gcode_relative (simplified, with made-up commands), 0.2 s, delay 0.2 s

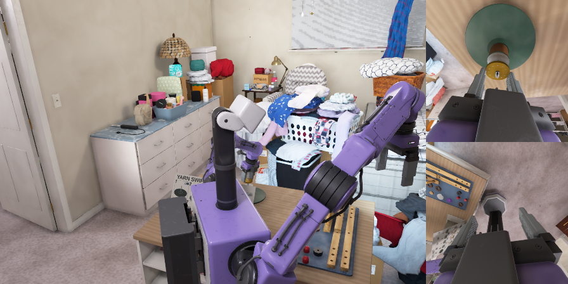R 496 -132 1339, 0 0 -100, 0 -100 0, 94. L 348 787 911, -12 28 -95, -92 -38 0, 47. Base. Camera -139 -860 1770, 17 92 -34, 98 -20 -6

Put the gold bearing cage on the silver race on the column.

T2 G91 G1 X0.2 Y0.3 Z-11.3 A-0.1 B0.2 C0.0 S38.1
M100 (base) 0.1 0.0 0.0
